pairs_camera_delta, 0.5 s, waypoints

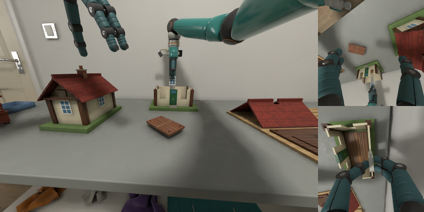R 78 -172 610, 1 94 35, 9 -35 93, 6, tips 0 -11 146, 12 12 146, -12 12 146. L -137 -131 234, 14 86 50, -82 -18 54, 126, tips 0 75 145, 12 -74 147, -12 -74 147. Base. Head -46 18. Camera 186, 0 -95 -31

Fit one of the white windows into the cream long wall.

R: position x=+1 y=+8 z=+3 rotation rx=+0.5 ry=+0.0 rz=+0.0 grip=-6 thumb thumb_x=+0 thumb_y=+6 thumb_z=-3 index index_x=+0 index_y=-6 index_z=-2 middle middle_x=+0 middle_y=-5 middle_z=-2 | L: position x=+0 y=+0 z=+0 | base forward=+0 left=+0 turn_left=+0.0
